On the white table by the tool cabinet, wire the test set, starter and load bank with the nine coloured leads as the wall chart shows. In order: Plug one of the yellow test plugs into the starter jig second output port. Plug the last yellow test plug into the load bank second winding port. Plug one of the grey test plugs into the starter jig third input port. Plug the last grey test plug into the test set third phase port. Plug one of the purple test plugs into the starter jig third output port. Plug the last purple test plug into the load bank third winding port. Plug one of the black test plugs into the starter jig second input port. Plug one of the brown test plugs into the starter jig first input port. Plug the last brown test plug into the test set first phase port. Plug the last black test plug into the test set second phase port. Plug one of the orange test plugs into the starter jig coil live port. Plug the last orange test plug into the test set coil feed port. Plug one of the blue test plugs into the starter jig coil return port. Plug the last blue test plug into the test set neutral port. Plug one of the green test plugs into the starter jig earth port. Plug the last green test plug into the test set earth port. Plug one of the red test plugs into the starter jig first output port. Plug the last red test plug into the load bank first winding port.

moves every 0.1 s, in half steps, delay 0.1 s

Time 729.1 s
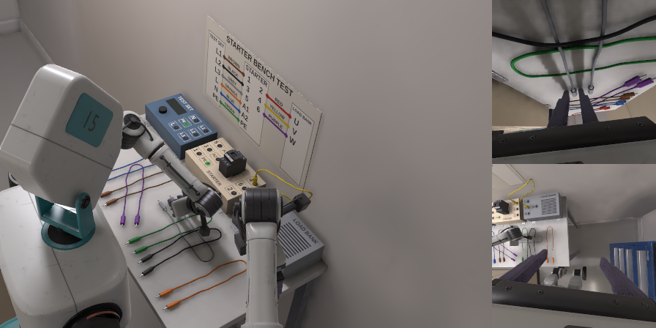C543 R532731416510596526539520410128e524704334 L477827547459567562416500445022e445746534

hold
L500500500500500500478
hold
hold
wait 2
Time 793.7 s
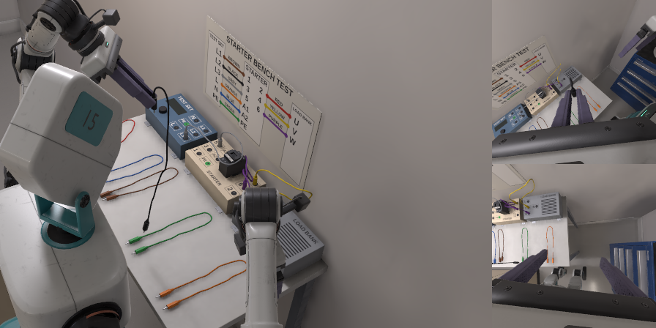C543 R532731417511596526539520410128e524703334 L469690494566575501501500400013e393693534

hold
hold
hold
hold
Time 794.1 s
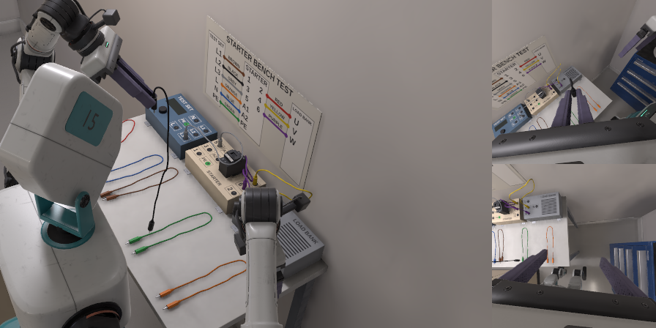C543 R532731417511596526539520410128e524703334 L469690494566575501501500400013e393693534

hold
hold
hold
hold
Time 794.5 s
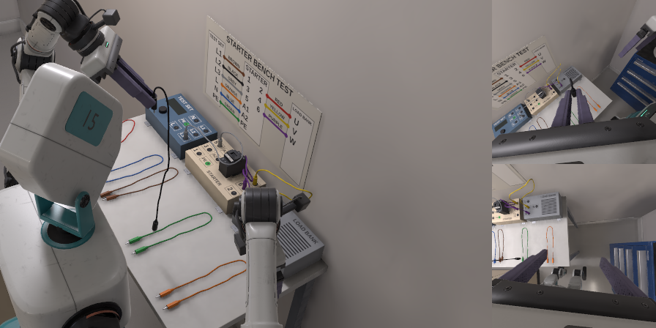C543 R532731417511596526539520410128e524703334 L469690494566575501501500400013e393693534

hold
hold
hold
hold
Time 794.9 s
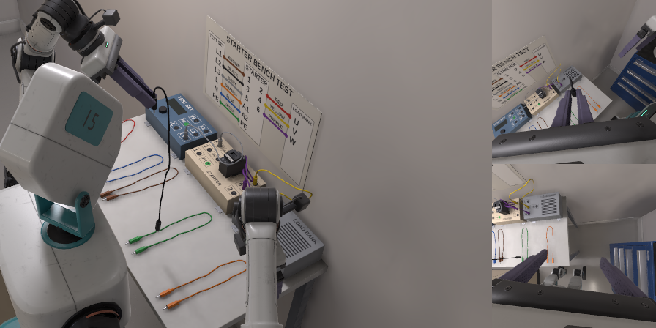C543 R532731417510596526539520410128e524703334 L469690494566575501501500400013e393693534

hold
hold
hold
hold
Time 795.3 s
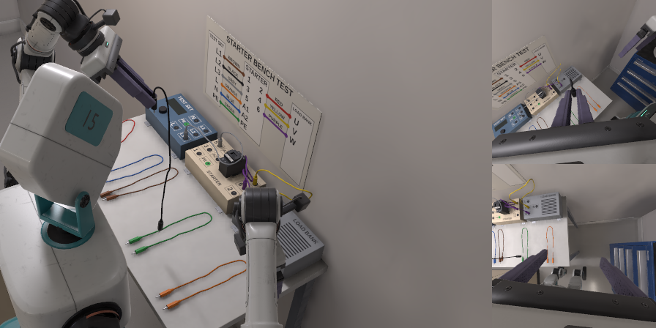C543 R532731417510596526539520410128e524703334 L469690494566575501501500400013e393693534

hold
hold
hold
hold
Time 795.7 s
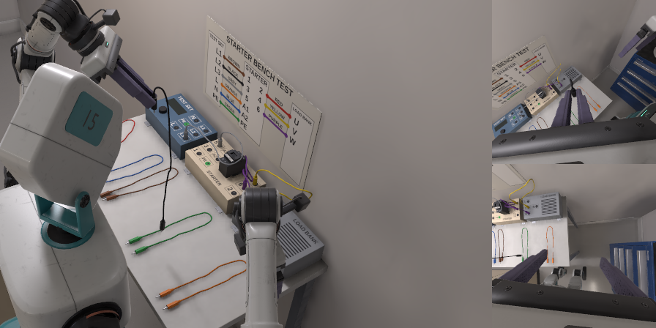C543 R532731417510596526539520410128e524703334 L469690494566575501501500400013e393693534

hold
hold
hold
hold
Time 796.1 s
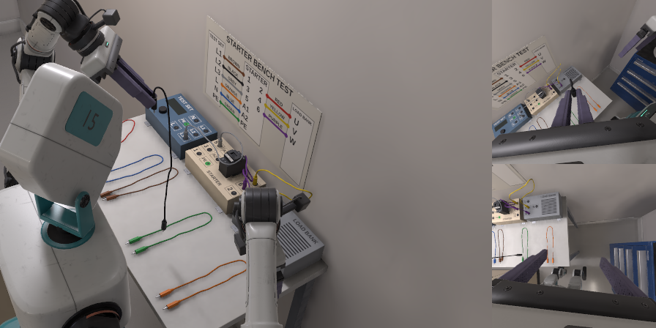C543 R532731417511596526539520410128e524703334 L469690494566575501501500400013e393693534

hold
hold
hold
hold
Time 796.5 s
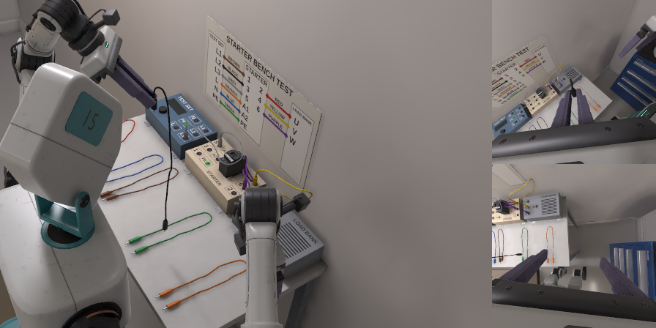C543 R532731417510596526539520410128e524703334 L469690494566575501501500400013e393693534

hold
hold
hold
hold
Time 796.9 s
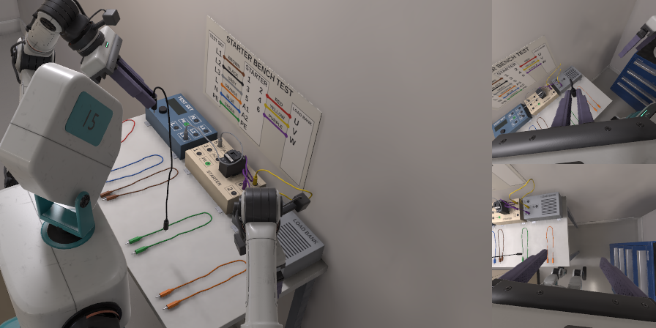C543 R532731417510596526539520410128e524703334 L469690494566575501501500400013e393693534

hold
hold
hold
hold
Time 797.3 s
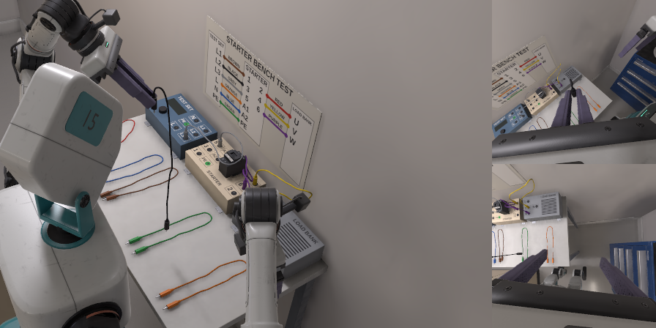C543 R532731417510596526539520410128e524703334 L469690494566575501501500400013e393693534

L489502517498500495500
L476506535499500488500
L464512554500500482500
L456518565501500480500
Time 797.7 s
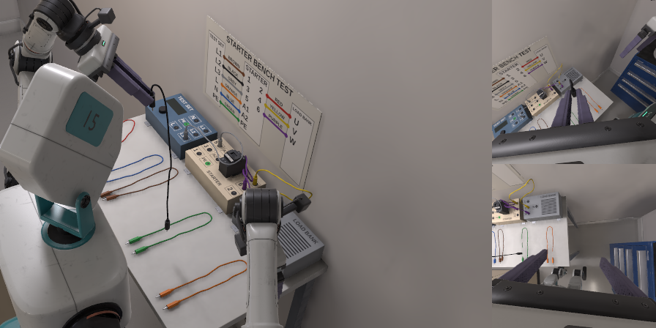C543 R532731416510596526539520410128e524703334 L467691497569572501501500400013e389698536

L451526576500500478500
L450534582500500478500
L452546581501500480500
L460558576501500485500
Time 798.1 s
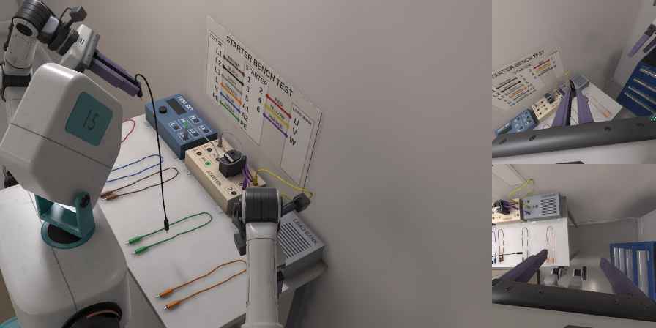C543 R532731417510596526539520410128e524704334 L457696513580560500501500400013e373719541

L476578562
L495594549500498504500e452572471
L516598544499498511500e469552478
L531594545500500513500e480536486
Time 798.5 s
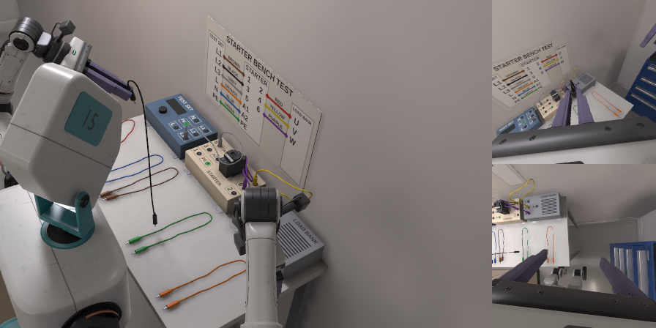C543 R532731417510596526539520410128e524704334 L451713527583555501501500400013e357740535

L539586551499500511500
L545580561501500507500
L551572568
L553564574501498503500
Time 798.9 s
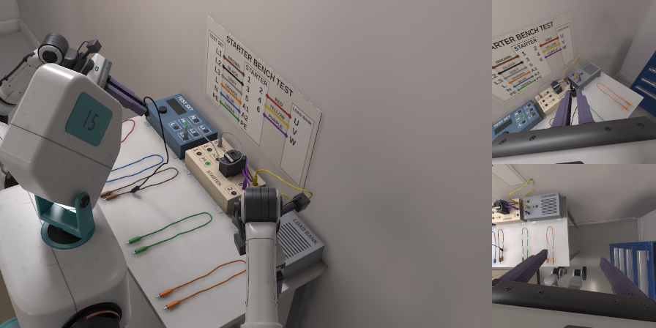C543 R532731417511596526539520410128e524704334 L459732538579561500500500400013e354745533

L555558577
L557556578
L559554579501494498500
L559554579501490498500
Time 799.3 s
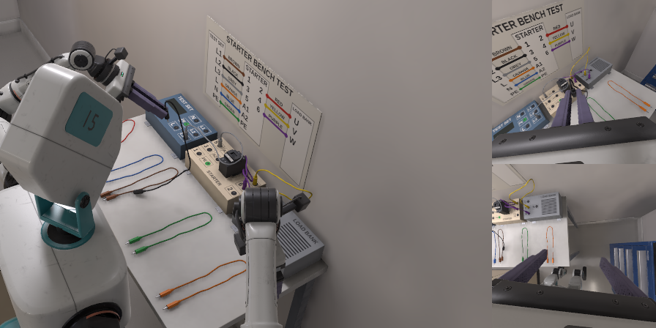C543 R532731417511596526539520410128e524704334 L471746554578563500500500400013e357742535

L559556579500486500500
L559558579500480500500
L560562577501476498500
L559564574500472500500
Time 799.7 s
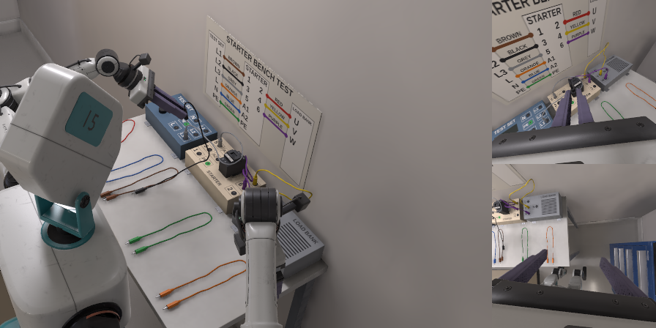C543 R532731417511596526539520410128e524704334 L483758571578563507510499400013e364737539

L556568571501470503500
L553574567500470504500e563480523
L549582558498472508500e570478522
L543588548495476513500
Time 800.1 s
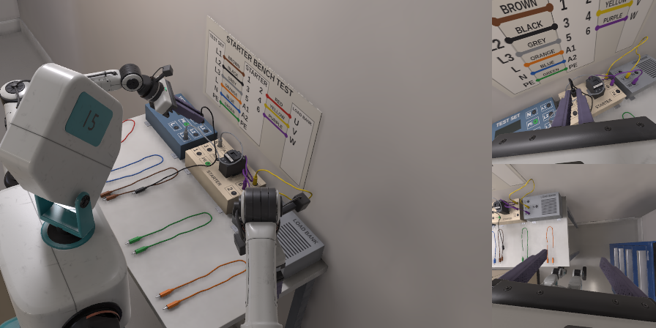C543 R532731417511596526539520410128e524703334 L495774586573565522529500404013e375734544

L529592531494482517500
L516588513492486516500
L507572504495490511500
L502556501
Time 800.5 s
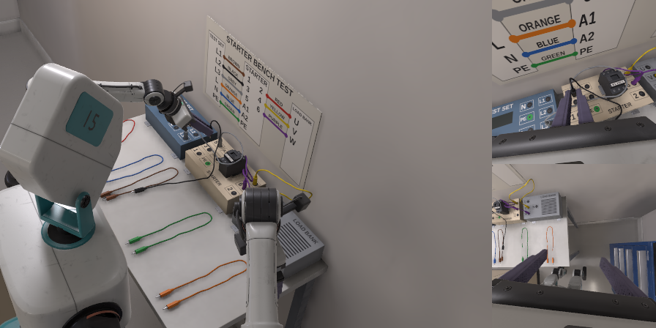C543 R532731417511596526539520410128e524704334 L501794593562573529542500409013e390732548

L500540500499498502500
L501526498
L503516499
L500514500
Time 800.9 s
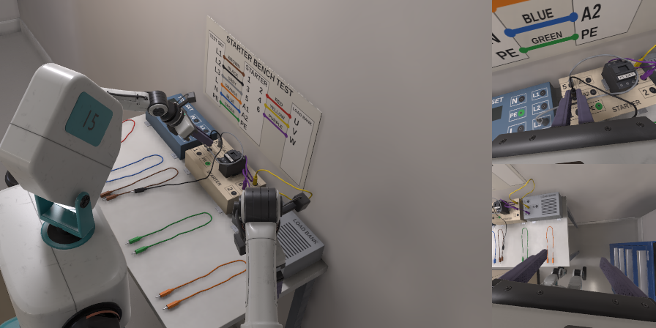C543 R532731417511596526539520410128e524704334 L501803593559575529544500410013e393734548

L500516500
L500518500499500502500e509494500
L500514500e511494501
hold
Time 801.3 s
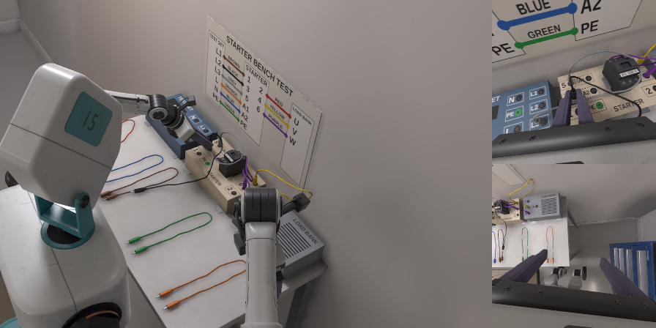C543 R532731416511596526539520410128e524704334 L501806593559575529544500410013e394734548

hold
hold
hold
L498516499499500502500
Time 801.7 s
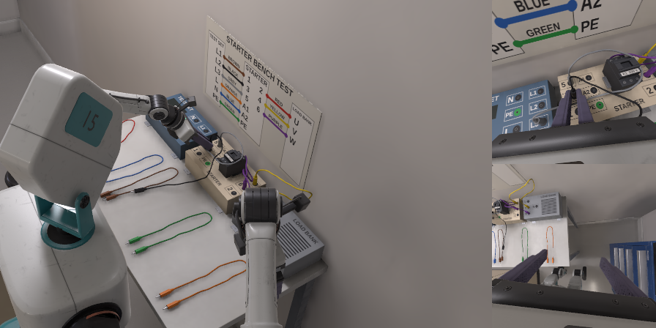C543 R532731416511596526539520410128e524704334 L501807593559575529544500410013e394734548

L496528500498500504500
L491540500496500507500
L488550501495500511500
L488550501
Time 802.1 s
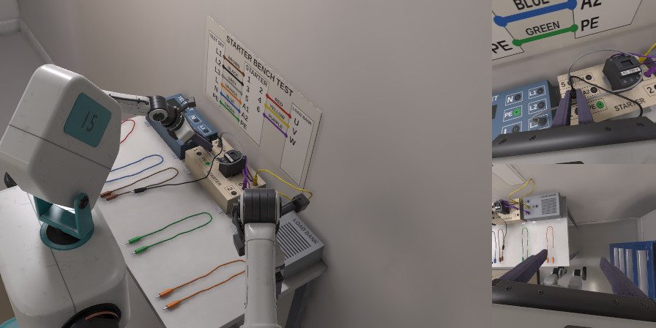C543 R531731416511596526539520410128e524704334 L501808593559575529544500410013e395735548

L488538501
L491528500496498507500
L496514500498500504500
L498504499499500502500
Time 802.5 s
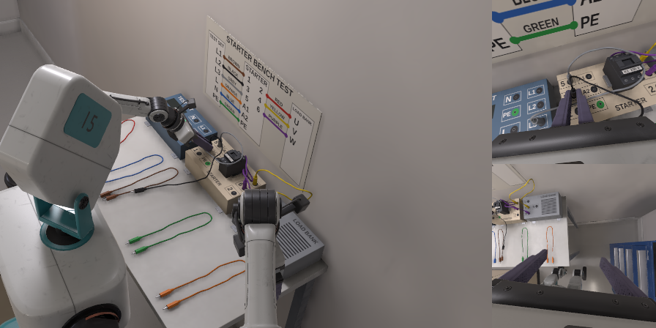C543 R532731416511596526539520410128e524704334 L501809593559575529544500410013e395735548

L500498500500500500500
L502496501
hold
hold
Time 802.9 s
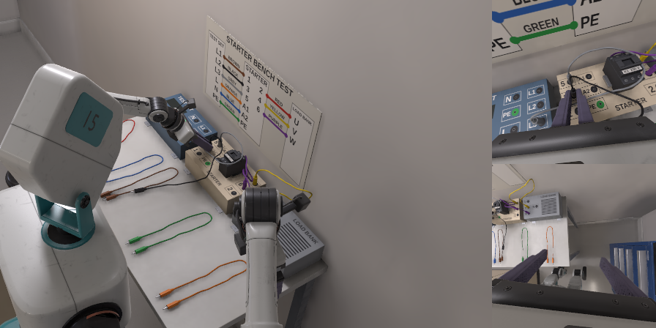C543 R532731417510596525539520410128e524704334 L501809593559575529544500410013e394735548

L500496500501500498510
L500496500501500498506
hold
hold
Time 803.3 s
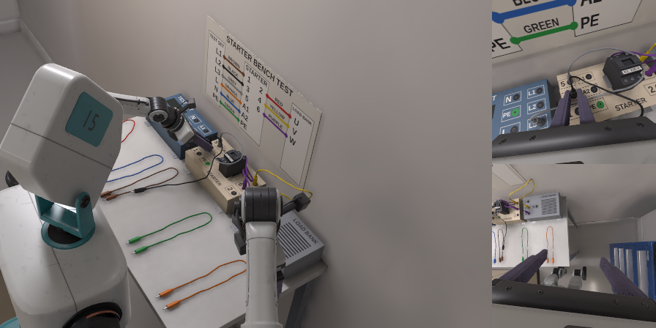C543 R532731417511596526539520410128e524704334 L501808593560575529544500410023e394735548

L496492498498500504500
L491474495495500509500
L482450491492500516500
L472432484488498523500
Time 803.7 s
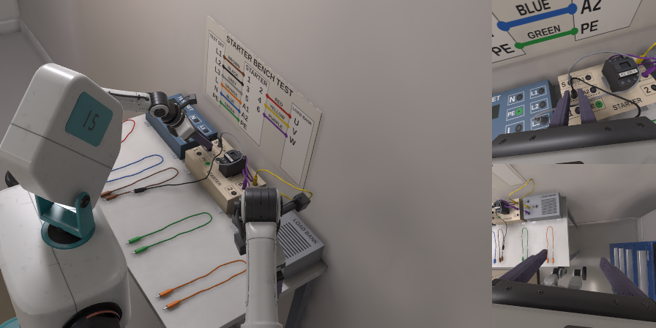C543 R532731417510596526539520410128e524704334 L499802593555579527544500410019e394733548

L459432475486498529500
L443444462484500532500e502464496
L429470453483500534500e497470496
L423502448482500536500
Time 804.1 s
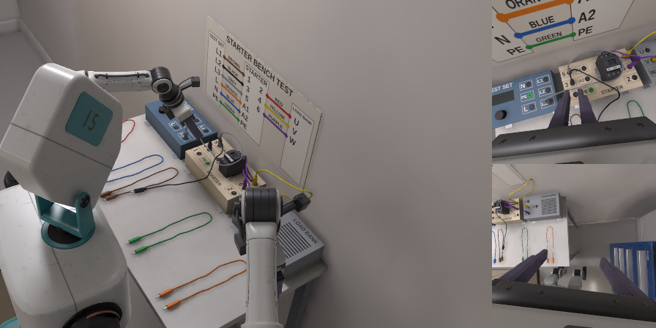C543 R532731417510596526539520410128e524703334 L488790585536592517545500411019e393726547

L419530448482500536503
L421544449482500536500
L421550449482500536500
L424550451482498536500
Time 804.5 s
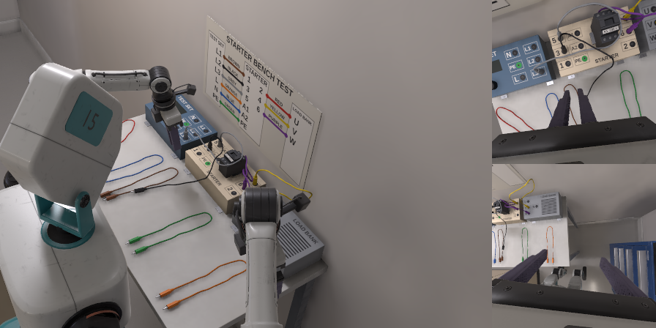C543 R532731417510596526539520410128e524703334 L473797575514599507545500411022e392726547

L424552451483498534500e506502501
L425552449483500534500e506502501
L426550451483500534500e513504502
L426550451482500536500e513510502
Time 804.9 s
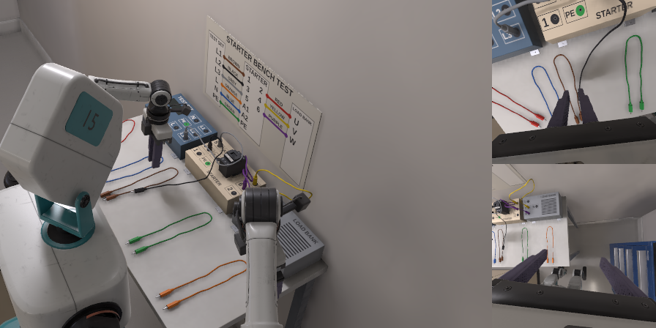C543 R532731417510596526539520410128e524703334 L456807564489599494546500411022e393727548

L431546454483500534500e519512503
L439540460484500532500
L451532469484498528500
L466524478487498521500
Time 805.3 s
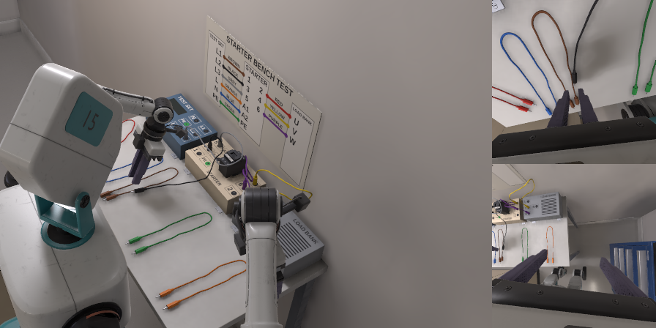C543 R532731416511596526539520410128e524704334 L442817555465592482546500411022e397730548

L479514487493500514500
hold
L499500497
hold
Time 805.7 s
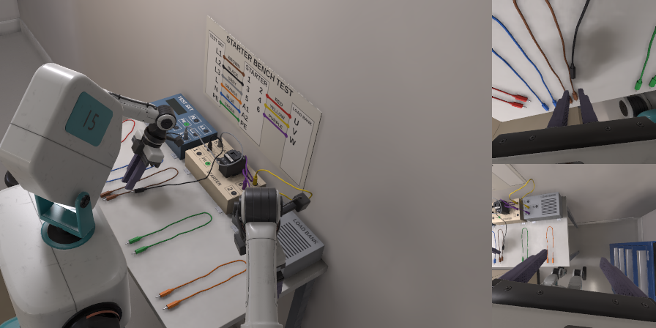C543 R532731417511596526539520410128e524704334 L438819553457588478546500411022e401732548

hold
L479502489495498509497
L457504478488496519497
L452512476484494528500
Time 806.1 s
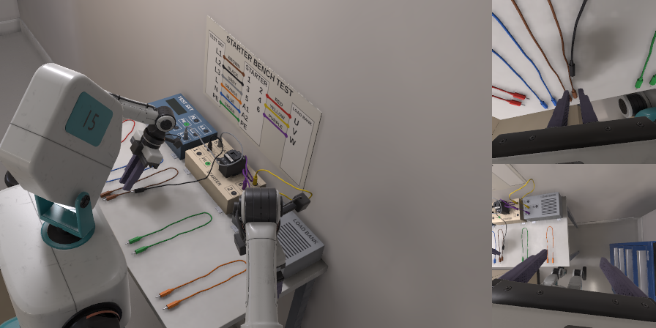C543 R532731416510596526539520410128e524704334 L435820551454585475547500412022e401732548

L457520478482492531500
L472528484483494529500
L487530494486496524500
L496524498492496516500
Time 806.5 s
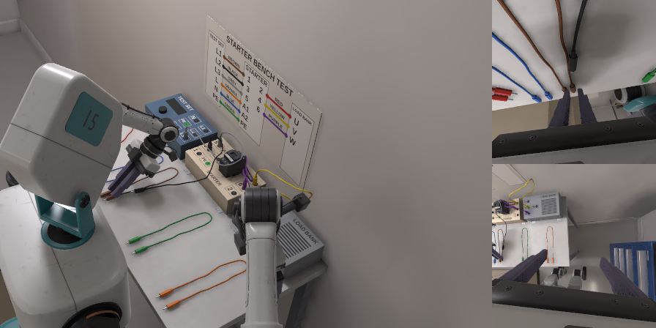C543 R532731417511596526539520410128e524704334 L428824547438569462551499414019e408737548

L501518498496498507481
L500508500
L499508502
hold
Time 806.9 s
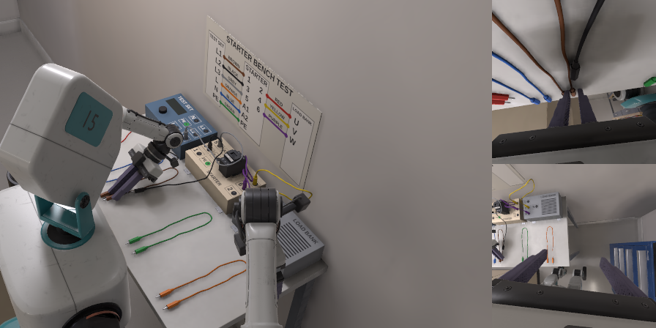C543 R532731416511596526539520410128e524704334 L428827547435564460553500415019e415742547

hold
hold
hold
hold
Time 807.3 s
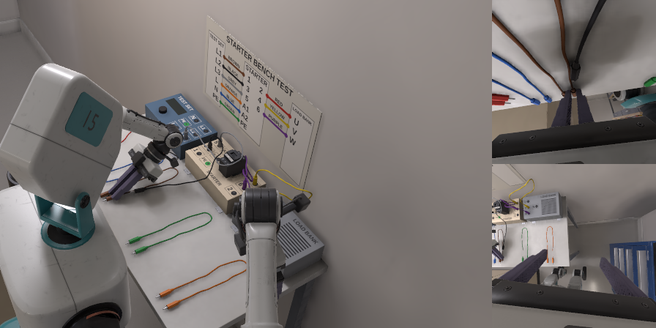C543 R532731416510596526539520410128e524704334 L428827547435564460553500415013e415742547

L501488503506498492500e475478505
L507468508510494485500e454462506
L522450518513492478500e450458506
L539444529517490475500e456460503
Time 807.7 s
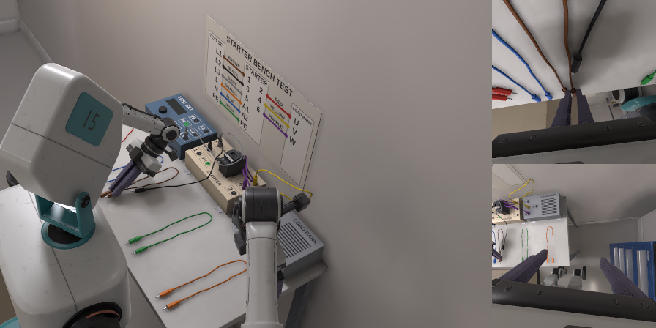C543 R532731417510596526539520410128e524704334 L429822548441571461555500416013e410738548

L552446535520488474500e464466500
L559452539521488472500e470472498
L559458539521490472500e472480497
L559458539521490472500e477480497
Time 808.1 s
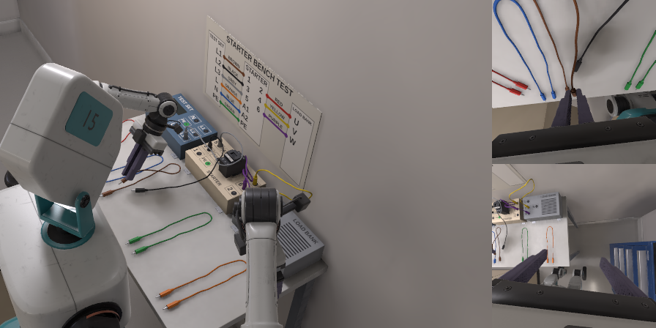C543 R532731416510596526539520410128e524704334 L440811556461587469562500421013e402730548

L559458539522488473500e475482496
L557458538525488472500e475482496
L557458538524488474500e478486495
L558458536524488474500e484486496
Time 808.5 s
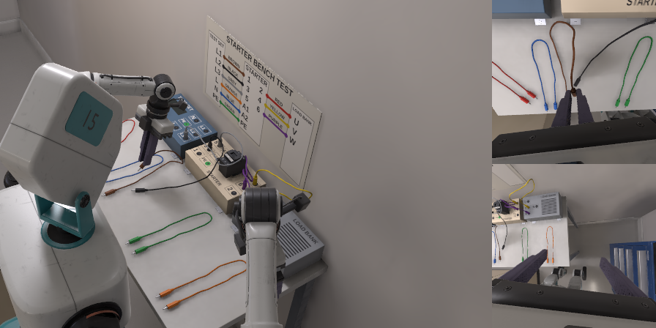C543 R532731417510596526539520410128e524703334 L453802564482597483568500427013e397726548

L558460536524488474500
L557460533526490475500
L557462533526490475500
L559462534528488476500
